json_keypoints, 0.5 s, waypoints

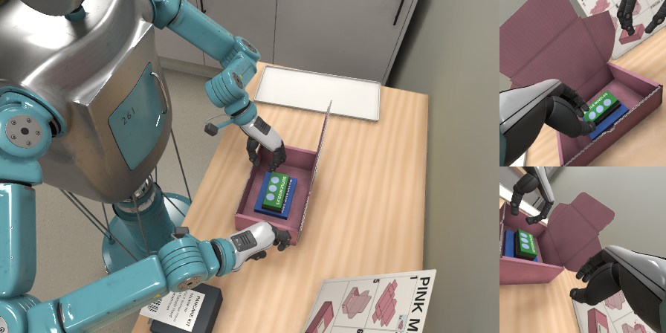R 517 -201 135, 32 25 -91, 64 65 40, 23, tips 15 27 124, 21 62 126, 4 66 125. L 442 22 109, 1 -10 -100, -100 4 -1, 21, tips 16 -27 125, 21 -65 125, 4 -63 126. Base. Camera 568 -504 848, -17 56 -81, 96 29 0
{"right": {"points": [478.2, -230.9, 244.4, 503.0, -214.7, 126.2, 530.3, -187.0, 143.5], "thumb": [15.2, 26.7, 124.4], "index": [20.8, 62.4, 125.5], "middle": [3.8, 66.2, 124.9]}, "left": {"points": [440.9, 33.1, 228.4, 421.4, 22.5, 108.7, 462.8, 20.6, 109.3], "thumb": [15.5, -27.4, 124.9], "index": [21.2, -64.8, 125.4], "middle": [3.8, -62.8, 125.7]}, "base": [0.0, 0.0, 0.000]}

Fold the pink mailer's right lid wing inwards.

{"right": {"points": [478.8, -251.4, 236.8, 533.3, -214.6, 135.5, 549.7, -202.0, 152.5], "thumb": [15.3, 34.7, 124.4], "index": [20.8, 51.5, 125.7], "middle": [3.8, 58.5, 124.9]}, "left": {"points": [420.9, 47.1, 223.9, 411.2, 30.7, 104.9, 432.2, 29.6, 105.2], "thumb": [15.0, -38.7, 124.9], "index": [21.3, -55.3, 125.5], "middle": [3.8, -51.3, 125.8]}}
